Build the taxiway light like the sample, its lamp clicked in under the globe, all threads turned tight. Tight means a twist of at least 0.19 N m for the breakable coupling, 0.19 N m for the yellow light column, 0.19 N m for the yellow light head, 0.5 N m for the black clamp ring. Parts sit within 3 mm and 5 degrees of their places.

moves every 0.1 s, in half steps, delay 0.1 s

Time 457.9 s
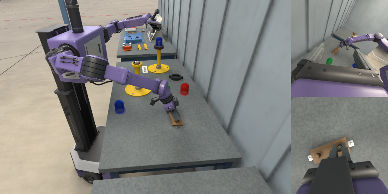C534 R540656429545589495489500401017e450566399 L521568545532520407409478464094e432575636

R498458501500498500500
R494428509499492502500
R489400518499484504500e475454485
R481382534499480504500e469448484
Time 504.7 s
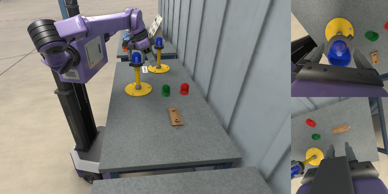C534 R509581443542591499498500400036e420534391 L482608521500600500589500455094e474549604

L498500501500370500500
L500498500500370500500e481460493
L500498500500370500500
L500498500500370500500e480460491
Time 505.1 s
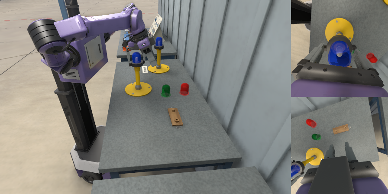C534 R509581443542591499498500400036e420534391 L482608521500600500595500532094e471542603

L500500500500370500500
L500502500500374500500e478460488
L500516500500398500500
L500528500500428500500
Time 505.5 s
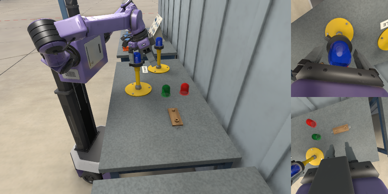C534 R509581443542591499498500400036e420534391 L482608521500600500545500589094e467535601

L500526500500460500500
L500514500
hold
L499500502498500499460
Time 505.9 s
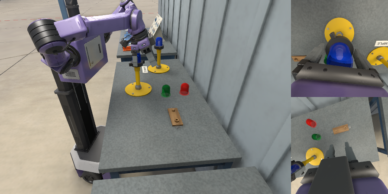C534 R509581443542591499498500400036e420534391 L482612521500600500513500599094e466532599

L500500500500502500460
L500500500500502500460
L500500500500502500490
L500500500500500500490
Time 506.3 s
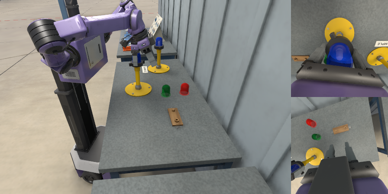C534 R508581443542591499498500400036e420534391 L482612521500600500513500599083e466532599

L500500500500500500490
hold
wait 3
L500500500500544500500e512520509
L500500500500588500500
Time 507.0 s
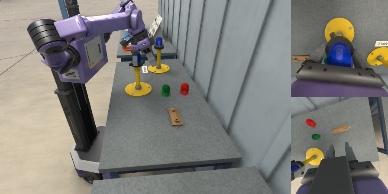C534 R509581443542591499498500400036e420534391 L482612521500600500514500599083e466532599

L500500500500622500500e526548519
L500500500500630500500
L500500500500630500500
L500500500500630500500e520544511
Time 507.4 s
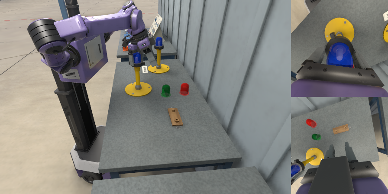C534 R509581443542591499498500400036e420534391 L482612521500600500574500567083e470539602

L500500500500630500500
L500500500500630500500e518546509
L500500500500632500500
L500500500500632500500
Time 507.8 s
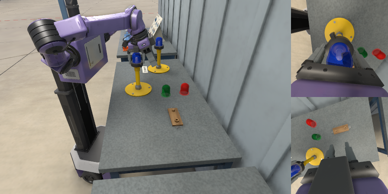C534 R509581443542591499498500400036e420534391 L482612521500600500600500495083e473546604

L500500500500632500500e515540506
L500500500500630500500
L500500500500630500500
L498500499500630500500e512538503
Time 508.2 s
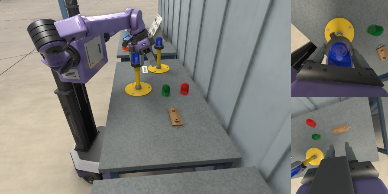C534 R509581443542591499498500400036e420534391 L482612521500600500567500426083e476553605

L498500499500632500500
L498500499500632500500e512542501
L500500500500632500500
L500500500500630500500e511542499
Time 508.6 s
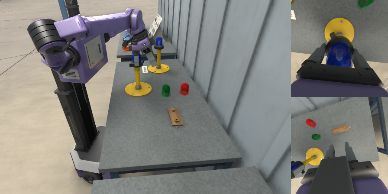C534 R509581443542591499498500400036e420534391 L482612521500600500494500400083e478559605

L500500500500630500500
L500500500500630500500
L500500500500632500500e508536494
L499500502500632500500
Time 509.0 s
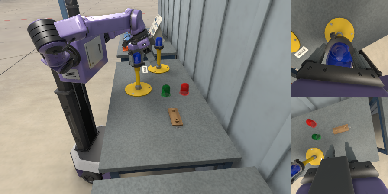C534 R509581443542591499498500400036e420534391 L482612521500600500425500434083e479566604

L499500502500632500500e507546496
L499500502500630500500
L500500500500630500500
L500500500500624500500e506542491
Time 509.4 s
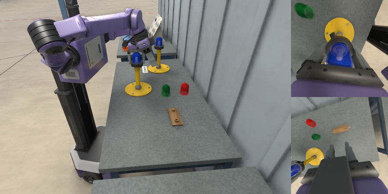C534 R509581442542591499498500400036e420534391 L482613521500600500400500507083e480573604

L500500500500590500500
L500500500500552500511
hold
L499500502500506500500
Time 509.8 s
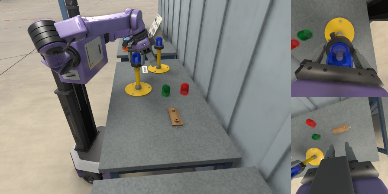C534 R509581443542591499498500400036e420534391 L482613521500600500416500554094e481579602

hold
hold
hold
L498484499500484500500
L498470499500464500500
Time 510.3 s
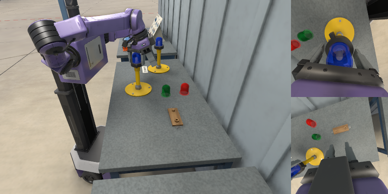C534 R509581443542591499498500400036e420534391 L482613521500600500417500556094e481579602

L500472500500428500500
L500484500500396500500
L500496500500374500500e492456508
L500498500500368500500
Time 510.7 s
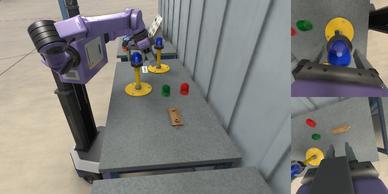C534 R508581443542591499498500400036e420534391 L482609521500600500403500523094e481572603

L500500500500366500500e492462506
L500500500500366500500
L500500500500366500500
L500500500500366500500e489462503
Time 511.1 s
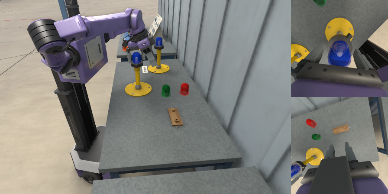C534 R509581443542591499498500400036e420534391 L482609521500600500416500446094e479565604

L500498500500366500500
L500500500500366500500
L500500500500366500500e487462501
L498500499500366500500
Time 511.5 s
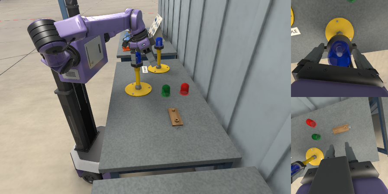C534 R509581443542591499498500400036e420534391 L482609521500600500482500402094e477558605

L498498499500366500500e488466499
L500502500500372500500
L500514500500396500500
L500528500500426500500
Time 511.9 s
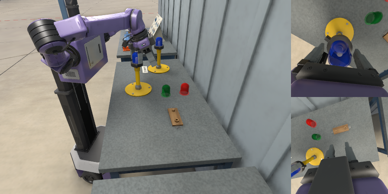C534 R509581443542591499498500400036e420534391 L482609521500600500558500418094e475552605

L500526500500460500500
hold
hold
L500500500500500500460
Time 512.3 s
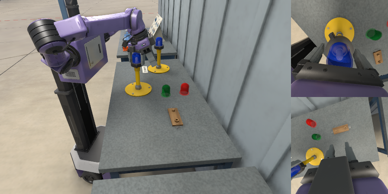C534 R509581443542591499498500400036e420534391 L482613521500600500582500442094e474550604

L500500500500502500460
L500500500500500500460
L500500500500500500490
L500500500500500500490
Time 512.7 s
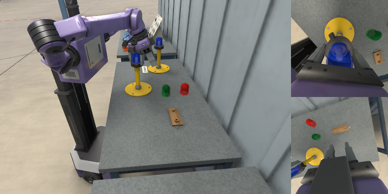C534 R509581443542591499498500400036e420534391 L482613521500600500582500442083e474550604

L500500500500500500490
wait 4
L500500500500546500500e508520502
L500500500500590500500
L500500500500626500500
L500500500500628500500e512536503
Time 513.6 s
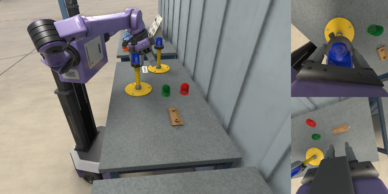C534 R509581443542591499498500400036e420534391 L482613521500600500567500426083e475552604

L500500500500606500500
L500500500500574500500
L500500500500542500500
hold
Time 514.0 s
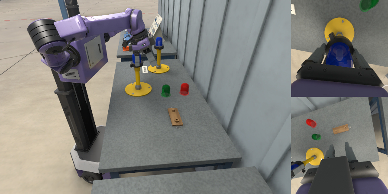C534 R509581443542591499498500400036e420534391 L482613521500600500509500400083e477557605

hold
hold
L500500500500510500500
L500500500500516500500
hold
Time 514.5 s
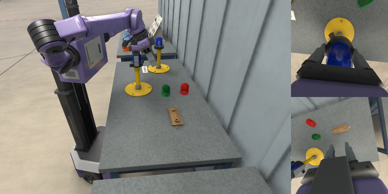C534 R509581443542591499498500400036e420534391 L482613521500600500502500400083e477558605

hold
hold
L500500500500514500500
L500500500500520500500
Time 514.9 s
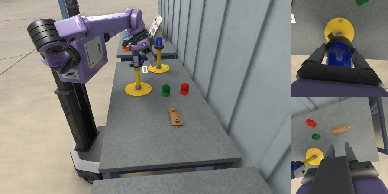C534 R509581443542591499498500400036e420534391 L482613521500600500497500400083e477558605

L500500500500520500500e504514501
hold
hold
hold
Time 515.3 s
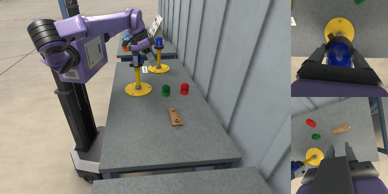C534 R509581443542591499498500400036e420534391 L482613521500600500491500400083e477559605

L500500500500508500512
hold
hold
L500500500500506500500
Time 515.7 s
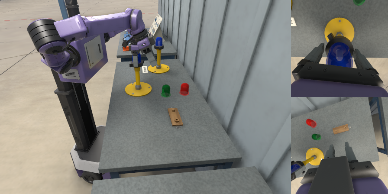C534 R509581443542591499498500400036e420534391 L482613521500600500490500401094e477560605

hold
hold
L498492499
L498480499
